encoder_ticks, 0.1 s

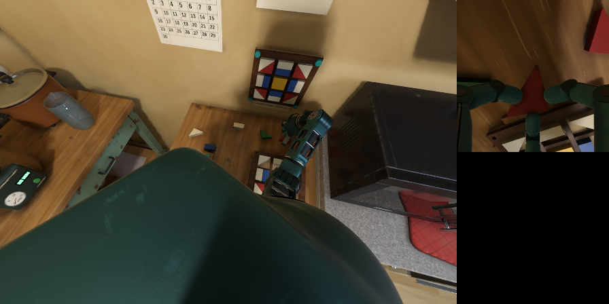R joints -18 34 75 32 -85 128, 557 218 64, 1 0 -100, -27 -96 0, 30, tips 0 -23 136, 21 12 136, -20 12 136. Torso joints 726. Base. Head 54 62. Camera 69 52 742, 27 37 -89, 81 -59 0
1842,2439,2906,2417,1077,3506,30,0,-23,136,21,12,136,-20,12,136,726,0,0,2048,2659,2758

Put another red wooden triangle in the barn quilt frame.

1834,2346,3093,2427,978,3534,15,0,-8,126,0,0,120,1,0,120,726,0,0,2048,2658,2758
